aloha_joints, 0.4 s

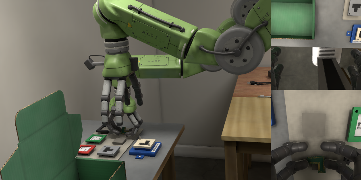R joints -10 -6 35 64 145 107 153, 495 -131 12, 8 0 -100, 100 4 8, 20, tips 18 -21 129, 18 16 128, -18 22 131, -18 -22 131. L joints -5 -56 89 83 113 156 -152, 352 175 217, 0 0 -100, 0 -100 0, 126, tips 18 74 147, 18 -74 147, -18 -74 147, -18 74 147. Torso joints 818. Base. Camera 18 953 495, 35 -90 -26, -94 -33 -9
[-0.083, -0.985, 1.555, 1.449, 1.980, 2.716, -2.650, 1.00, 0.018, 0.074, 0.147, 0.018, -0.074, 0.147, -0.018, -0.074, 0.147, -0.018, 0.074, 0.147, -0.167, -0.110, 0.605, 1.120, 2.537, 1.864, 2.678, 0.16, 0.018, -0.021, 0.129, 0.018, 0.016, 0.128, -0.018, 0.022, 0.131, -0.018, -0.022, 0.131, 0.818, 0.000, 0.000, 0.000]

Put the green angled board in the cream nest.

[-0.083, -0.985, 1.556, 1.449, 1.980, 2.716, -2.650, 1.00, 0.018, 0.074, 0.147, 0.018, -0.074, 0.147, -0.018, -0.074, 0.147, -0.018, 0.074, 0.147, -0.168, -0.145, 0.683, 1.163, 2.475, 1.986, 2.615, 0.16, 0.018, -0.021, 0.130, 0.018, 0.016, 0.128, -0.018, 0.016, 0.128, -0.018, -0.016, 0.129, 0.818, 0.000, 0.000, 0.000]
